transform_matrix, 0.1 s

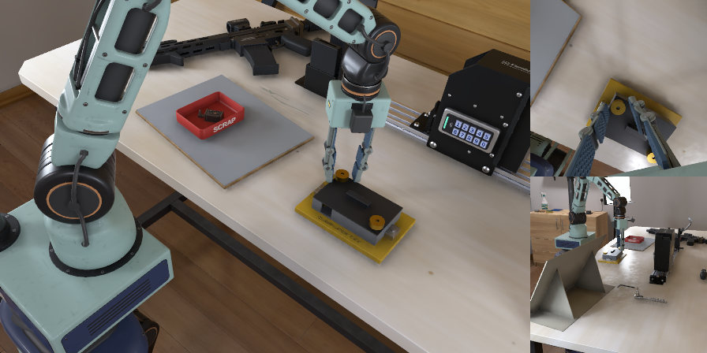R 440 -213 70, 0 1 -100, 69 -72 -1, 41. Base. Camera -205 -543 697, 57 46 -68, 65 -76 4
matrix: 0.719 0.695 0.001 0.440 0.695 -0.719 0.009 -0.213 0.007 -0.006 -1.000 0.070; gripper: 0.041
base: 0.000 0.000 0.000

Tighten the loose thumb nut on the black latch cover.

matrix: 0.719 0.695 0.001 0.440 0.695 -0.719 0.009 -0.213 0.007 -0.005 -1.000 0.083; gripper: 0.081
